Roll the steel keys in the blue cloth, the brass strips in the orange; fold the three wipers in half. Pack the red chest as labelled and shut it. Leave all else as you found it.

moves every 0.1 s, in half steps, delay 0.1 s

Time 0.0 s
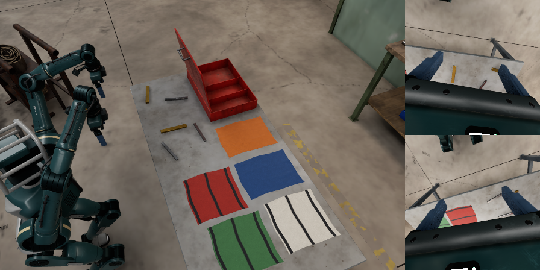C551 R390725433500600500473500596110e370707370 L367741518500600501473499596110e299712500

hold
E490508
E464526
E431551
E404571
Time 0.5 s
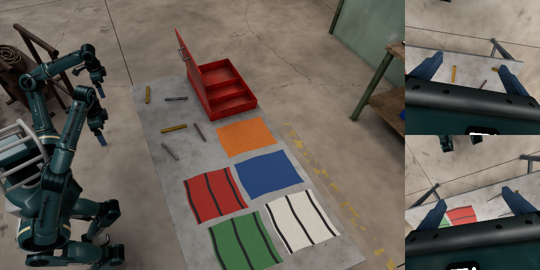C551 R390725433500600500473500596110e370707370 L367741518500600501473499596110e299712500

E393579
E402573
E430552
hold
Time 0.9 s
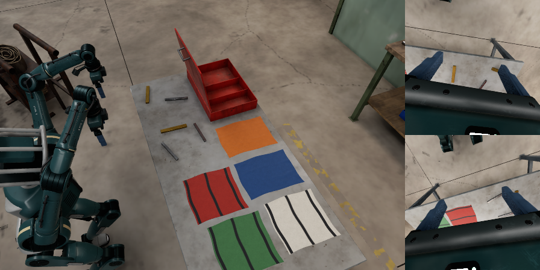C551 R390725433500600500473500596110e370707370 L367741518500600501473499596110e299712500

hold
hold
hold
hold
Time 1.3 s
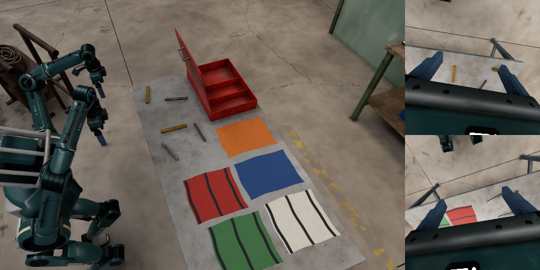C551 R390725433500600500473500596110e370707370 L367741518500600501473499596110e299712500

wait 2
E500510
E500535
E500568
E500595
E500606
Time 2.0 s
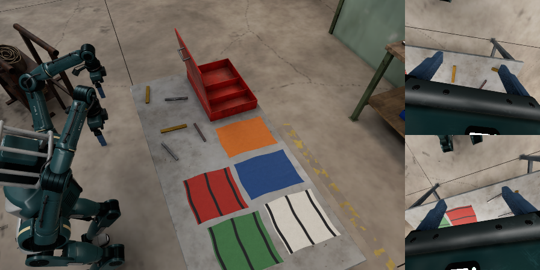C551 R390725433500600500473500596110e370707370 L367741518500600501473499596110e299712500

E500596
E500566
hold
hold
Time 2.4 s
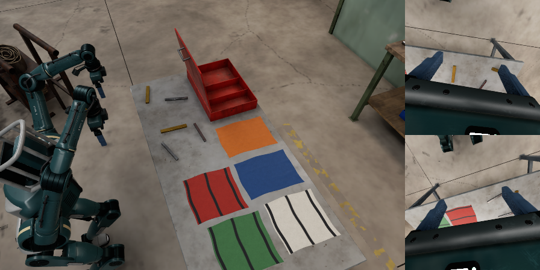C551 R390725433500600500473500596110e370707370 L367741518500600501473499596110e299712500

hold
hold
hold
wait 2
R500494500e500494500 L500494500
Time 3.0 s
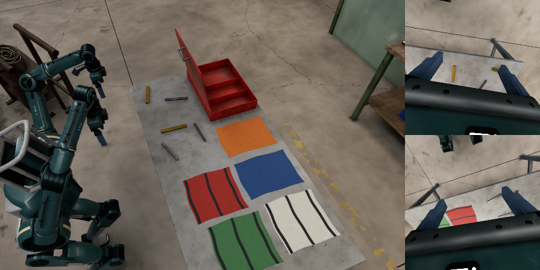C551 R390725433500600500473500596110e370707370 L367741518500600501473499596110e299712500

R500482500e500482500 L500482500e500482500
R500466500e499468502 L500466500e500468500
R500454500e498462506 L500454500e502458499
R500448500e482456512 L500448500e503456497
